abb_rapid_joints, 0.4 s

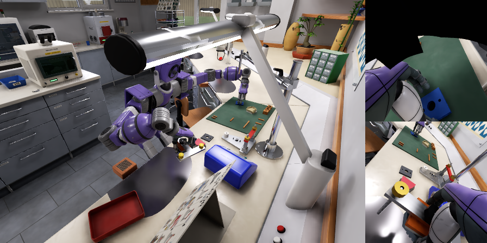R joints 110 67 -47 99 110 -90 -37, 486 -276 133, 4 -3 -100, 32 95 -1, 60, tips 15 10 124, 23 83 126, 6 86 126, -10 43 56. L joints 119 85 -78 63 124 -96 -87, 416 538 36, 0 0 -100, -37 93 0, 60, tips 15 -9 124, 24 -84 126, 6 -84 125, -10 -40 66. Torso joints 311. Base. Camera 889 -763 690, -54 64 -54, 78 63 -2
T_ROB_R: MoveAbsJ [109.9,67.4,-47.5,99.4,110.4,-89.7,-36.9], vmax, fine, tool0;
T_ROB_R: g_MoveTo 59.5;
T_ROB_R: Set_thumb [15.1,10.1,124.5];
T_ROB_R: Set_index [23.5,82.7,125.7];
T_ROB_R: Set_middle [6.3,86.5,126.2];
T_ROB_R: Set_ring [-10.0,43.3,56.1];
T_ROB_L: MoveAbsJ [118.9,85.5,-78.1,62.5,123.6,-95.6,-87.2], vmax, fine, tool0;
T_ROB_L: g_MoveTo 59.9;
T_ROB_L: Set_thumb [14.9,-9.2,124.2];
T_ROB_L: Set_index [24.2,-83.9,125.6];
T_ROB_L: Set_middle [6.5,-84.2,125.2];
T_ROB_L: Set_ring [-9.8,-39.9,65.6];
Set_torso [311.2];
Set_base [0.0,0.0,0.0];

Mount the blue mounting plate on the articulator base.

T_ROB_R: MoveAbsJ [110.1,67.3,-47.5,99.3,110.4,-89.9,-36.7], vmax, fine, tool0;
T_ROB_R: g_MoveTo 44.3;
T_ROB_R: Set_thumb [18.7,48.1,115.5];
T_ROB_R: Set_index [20.1,61.5,122.5];
T_ROB_R: Set_middle [7.8,68.2,123.4];
T_ROB_R: Set_ring [-9.9,43.4,56.2];
T_ROB_L: MoveAbsJ [118.8,85.6,-79.2,62.6,124.1,-94.7,-87.9], vmax, fine, tool0;
T_ROB_L: g_MoveTo 59.7;
T_ROB_L: Set_thumb [15.0,-9.3,124.2];
T_ROB_L: Set_ring [-9.8,-40.0,65.2];
Set_base [-0.2,0.0,0.0];
